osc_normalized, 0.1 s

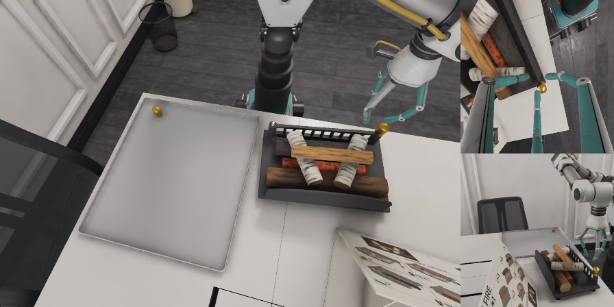R 391 233 154, 0 0 -100, -57 82 0, 41, tips 0 -27 199, 23 13 199, -23 14 199. Base. Camera 792 -65 694, -45 -10 -89, -9 99 -7

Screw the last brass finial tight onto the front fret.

[-0.019, -0.152, 0.002, -0.003, -0.001, 0.080, 0.53, 0.000, 0.000, 0.000, 0.000, 0.000, 0.000, 0.000, 0.000, 0.000, 0.000, 0.000, 0.000]
